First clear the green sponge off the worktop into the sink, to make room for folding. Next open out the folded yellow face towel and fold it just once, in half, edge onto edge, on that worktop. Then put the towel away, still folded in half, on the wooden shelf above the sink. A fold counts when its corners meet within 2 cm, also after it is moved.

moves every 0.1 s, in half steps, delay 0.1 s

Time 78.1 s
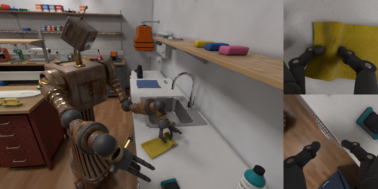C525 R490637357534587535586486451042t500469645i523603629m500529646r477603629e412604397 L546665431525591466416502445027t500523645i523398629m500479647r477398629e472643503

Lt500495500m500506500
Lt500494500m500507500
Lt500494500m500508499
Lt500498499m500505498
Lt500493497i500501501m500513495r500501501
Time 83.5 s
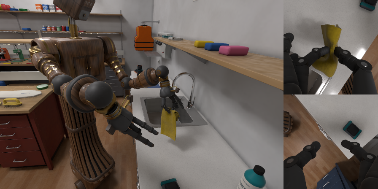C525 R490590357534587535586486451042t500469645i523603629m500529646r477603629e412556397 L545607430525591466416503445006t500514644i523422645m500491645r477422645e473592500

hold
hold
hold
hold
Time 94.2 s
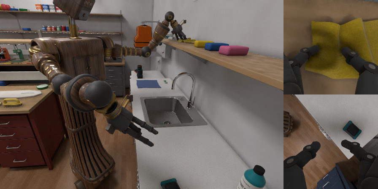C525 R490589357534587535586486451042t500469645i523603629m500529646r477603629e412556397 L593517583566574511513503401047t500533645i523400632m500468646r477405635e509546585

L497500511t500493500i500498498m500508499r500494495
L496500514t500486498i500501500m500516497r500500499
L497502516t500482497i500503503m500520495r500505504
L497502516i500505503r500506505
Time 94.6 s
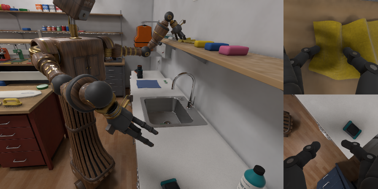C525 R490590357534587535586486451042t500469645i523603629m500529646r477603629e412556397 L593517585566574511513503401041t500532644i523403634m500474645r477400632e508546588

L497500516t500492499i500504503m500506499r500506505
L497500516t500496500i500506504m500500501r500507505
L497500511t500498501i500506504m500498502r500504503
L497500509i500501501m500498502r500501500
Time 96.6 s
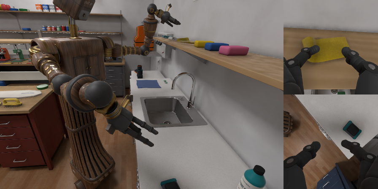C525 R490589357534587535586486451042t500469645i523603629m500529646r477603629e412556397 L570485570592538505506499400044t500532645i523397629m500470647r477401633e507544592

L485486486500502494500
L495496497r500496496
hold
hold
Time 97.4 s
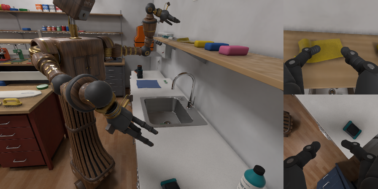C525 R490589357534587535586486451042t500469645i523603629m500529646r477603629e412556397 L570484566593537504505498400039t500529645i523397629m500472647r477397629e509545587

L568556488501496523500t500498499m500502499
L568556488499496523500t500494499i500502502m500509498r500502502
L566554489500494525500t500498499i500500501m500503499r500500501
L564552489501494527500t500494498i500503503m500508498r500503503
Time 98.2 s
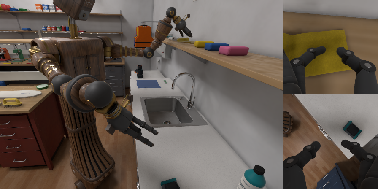C525 R490589357534587535586486451042t500469645i523603629m500529646r477603629e412556397 L598509561572569510512502401022t500522644i523401632m500481646r477401632e515544563

L507530502501496515500r500497497
L501528502502498512500r500497497
L497518499r500497498
L500506494
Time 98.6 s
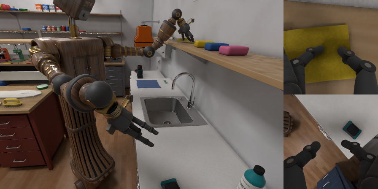C525 R490589357534587535586486451042t500469645i523603629m500529646r477603629e412556397 L601517560563577512514504401026t500523645i523401632m500479647r477400632e515542559

L500502487i500496496r500498498
L501502478
L503502472t500502501
L504502467i500496496
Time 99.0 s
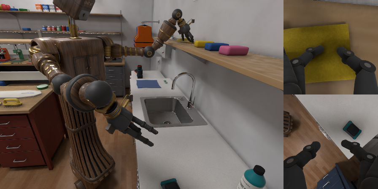C525 R490589358534587535586486451042t500469645i523603629m500529646r477603629e412556397 L601517558562577512514504401025t500522644i523401633m500478647r477398630e515542557

L504502467t500503501
L503502465
L503502465t500504501i500496496
L504502467
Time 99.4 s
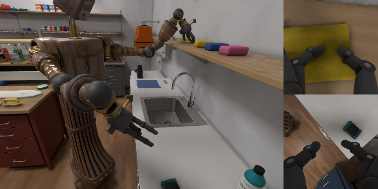C525 R490589357534587535586486451042t500469645i523603629m500529646r477603629e412556397 L602517550562577512514504401025t500522645i523402633m500478647r477398629e515541551

L503502472t500504501
L503502476t500504501i500496496
L503502482
L503500489t500504501
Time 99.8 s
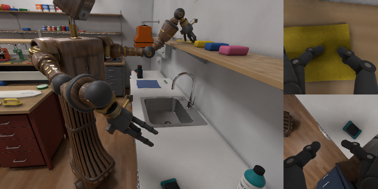C525 R490589357534587535586486451042t500469645i523603629m500529646r477603629e412556397 L602517545562577512514504401026t500522645i523402633m500478647r477398629e515541547

L500486494499500496500
L499468498501500491500i500496496
L496456501502500487500
L489454506501500483500t500499500
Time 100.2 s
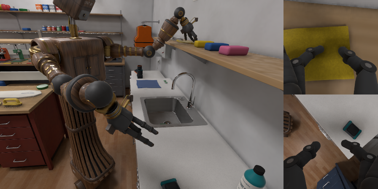C525 R490589357534587535586486451042t500469645i523603629m500529646r477603629e412556397 L603514543564575512514504401029t500525645i523402633m500479647r477398629e515539546

L477454518502500480500t500498500
L463456529503500478500t500498499i500496496
L452458539503500476500
L444462548503500476500
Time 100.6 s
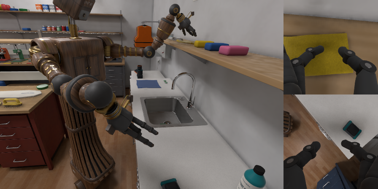C525 R490589357534587535586486451042t500469645i523603629m500529646r477603629e412556397 L597503548576563514515503401028t500524645i523403634m500479647r477398629e515544552

L441462551503502476500
L439462550501502477500i500496497
L439460550501500478500
L439460550502500480500
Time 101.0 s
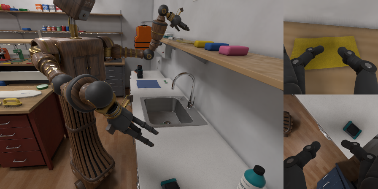C525 R490589357534587535586486451042t500469645i523603629m500529646r477603629e412556397 L585495557586549514515502401027t500524645i523402634m500479647r477398629e514548564

L440462547501502483500i500496496
L446464545501502485500
L456470538501500489500i500496497
L469478527499500492500i500497498
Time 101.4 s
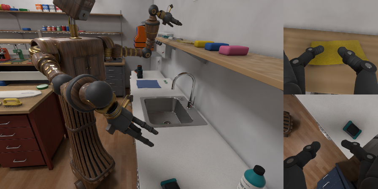C525 R490589357534587535586486451042t500469645i523603629m500529646r477603629e412556397 L571486569593535514514502401027t500524645i523401632m500479647r477398629e509546587

L485488511i500497497
L496496501i500499499
Li500498498
hold
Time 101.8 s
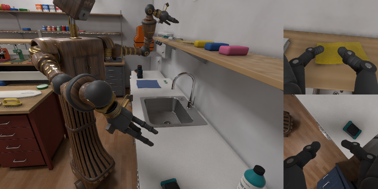C525 R490589357534587535586486451042t500469645i523603629m500529646r477603629e412556397 L568483571593533514514501401027t500524645i523399631m500479647r477398629e507545591

hold
hold
hold
hold
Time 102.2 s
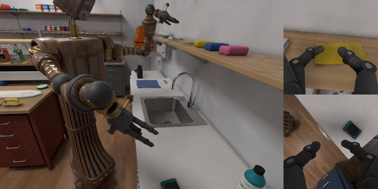C525 R490589357534587535586486451042t500469645i523603629m500529646r477603629e412556397 L568483571593533514514501401027t500524645i523399631m500479647r477398629e507545591

hold
hold
hold
hold
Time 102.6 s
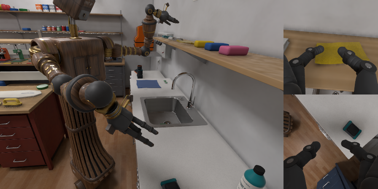C525 R490589357534587535586486451042t500469645i523603629m500529646r477603629e412556397 L568483571593533514514501401027t500524645i523399631m500479647r477398629e507545590

hold
hold
hold
hold
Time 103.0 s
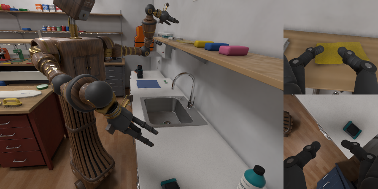C525 R490589357534587535586486451042t500469645i523603629m500529646r477603629e412556397 L568483571593533514514501401027t500524645i523399631m500479647r477398629e507545590

hold
hold
hold
hold
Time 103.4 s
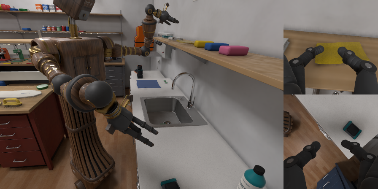C525 R490589357534587535586486451042t500469645i523603629m500529646r477603629e412556397 L568483571593533514514501401027t500524645i523399631m500479647r477398629e507545590

done
